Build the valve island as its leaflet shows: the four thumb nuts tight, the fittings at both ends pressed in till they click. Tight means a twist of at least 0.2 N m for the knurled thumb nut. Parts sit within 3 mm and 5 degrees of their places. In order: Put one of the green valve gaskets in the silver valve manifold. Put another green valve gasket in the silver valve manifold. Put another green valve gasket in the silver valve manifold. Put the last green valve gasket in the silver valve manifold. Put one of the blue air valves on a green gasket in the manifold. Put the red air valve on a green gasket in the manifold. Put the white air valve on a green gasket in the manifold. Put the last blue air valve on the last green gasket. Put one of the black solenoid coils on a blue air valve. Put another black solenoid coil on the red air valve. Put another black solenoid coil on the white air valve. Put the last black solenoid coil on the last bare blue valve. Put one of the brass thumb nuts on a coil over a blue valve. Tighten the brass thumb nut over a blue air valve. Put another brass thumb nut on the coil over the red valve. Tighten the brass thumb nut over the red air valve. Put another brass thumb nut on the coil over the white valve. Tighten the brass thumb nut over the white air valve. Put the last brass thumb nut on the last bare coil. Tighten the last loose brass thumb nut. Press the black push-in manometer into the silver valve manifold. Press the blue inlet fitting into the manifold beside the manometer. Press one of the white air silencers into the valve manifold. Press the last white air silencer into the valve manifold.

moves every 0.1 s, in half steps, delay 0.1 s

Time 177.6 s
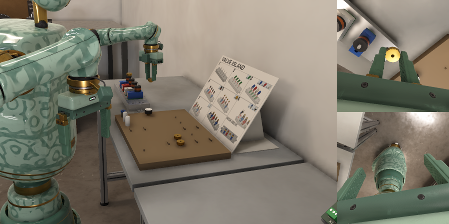C520 R454590431499600501445500416110e405551381 L477604647502600499586498450026e404565657

L429500604501398503500
L432500604501400503500
L433500597501406503500e450486496
L438504586502416501500e454476496
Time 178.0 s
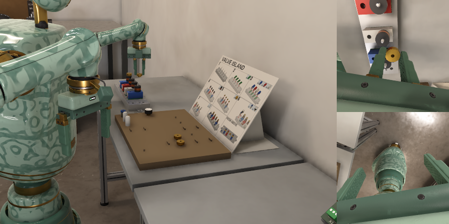C520 R454590431499600500445500416110e405551381 L462604669501600498597499523026e392568656

L458510561503440499500e469484496
L478516533502464501500
L491512513502482501500
hold
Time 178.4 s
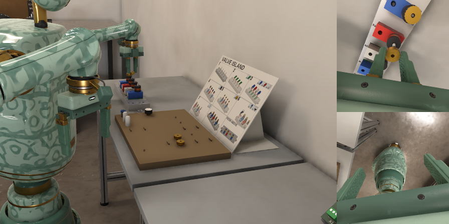C520 R454590431499600500445500416110e405551381 L454607680500600499581500559026e388566655

hold
hold
hold
L499502502
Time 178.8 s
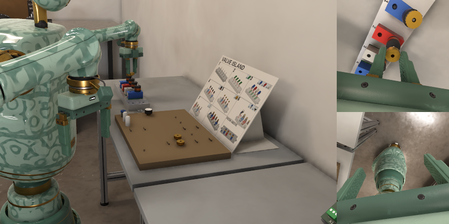C520 R454590431499600500445500416110e405551381 L454607680501600500580500560026e387566655

L499506502
L499508502
L499508502
L500508500
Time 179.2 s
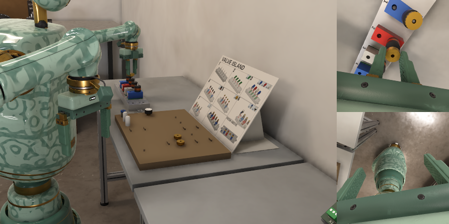C520 R454590431499600500445500416110e405551381 L454608681501600500580500560026e387566655

L500510500
L500510500
L500508500
hold
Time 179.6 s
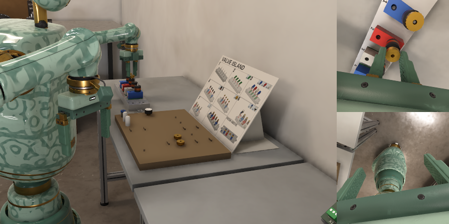C520 R454590431499600500445500416110e405551381 L454610681501600500580499560026e387567655

hold
L498500499500508500500
L500500500500548500500e499514497
L500500500500590500500
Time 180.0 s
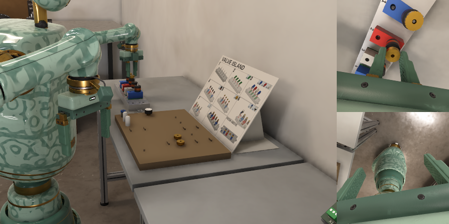C520 R454590431499600500445500416110e405551381 L454610681501600500589499546026e387568655

L500500500500608500500e504520498
L500500500500610500500e507526497
L500500500500610500500
L500500500500610500500e507520497
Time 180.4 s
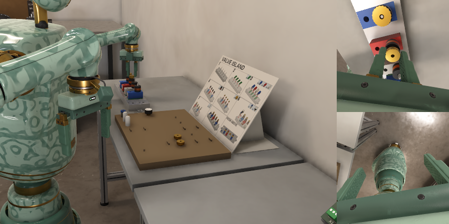C520 R454590431499600500445500416110e405551381 L454611681501600500594499465026e389572654

L500500500500612500500e508528496
L499500497502612501500
L499500497500610500500
L499500497500610500500
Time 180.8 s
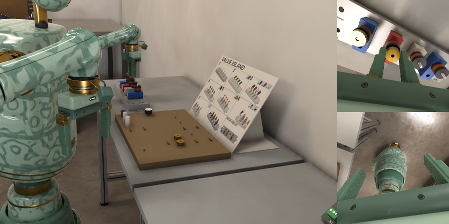C520 R454590431499600500445500416110e405551381 L454611680501600500536499407026e390576654

L498500499500612500500
L498500499500610500500e498502499
L498500499500610500500e497494501
L497500498500610500500
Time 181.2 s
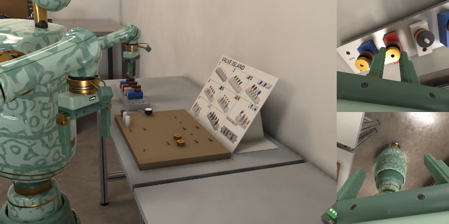C520 R454590431499600500445500416110e405551381 L454611680501600500463500407026e390577654

L497500498500612500500e498502499
L497500498500612500500e497496501
L497500498500610500500
L497500498500610500500
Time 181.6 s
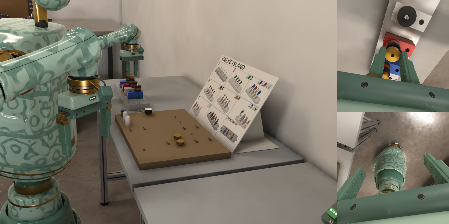C520 R454590431499600500445500416110e405551381 L454611680501600499406501467026e390577654

L497500498500612500500e497498501
L497500498500612500500e496490502
L498500499500612500500
L498500499500612500500e498502499
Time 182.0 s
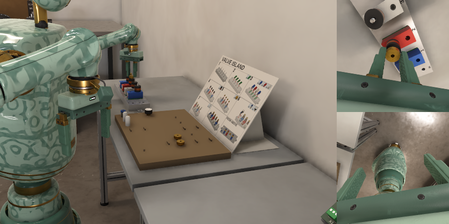C520 R454590431499600500445500416110e405551381 L454611680501600499418501558026e390577654

L498500499500612500500
L498500499500610500500e496498499
L498500499500610500500
L497500501500606500500
